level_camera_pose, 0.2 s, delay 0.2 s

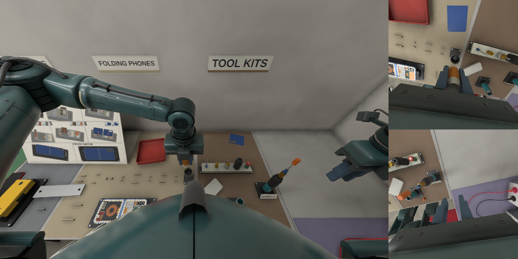R 379 326 147, 0 100 0, 100 0 0, 26. L -30 402 235, -1 100 -1, 100 1 1, 23. Base. Head 0 46. Camera 1356, 0 72 69, 100 0 0
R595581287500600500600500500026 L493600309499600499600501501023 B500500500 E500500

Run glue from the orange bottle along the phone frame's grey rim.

L494602310500600500600500501013 E501500
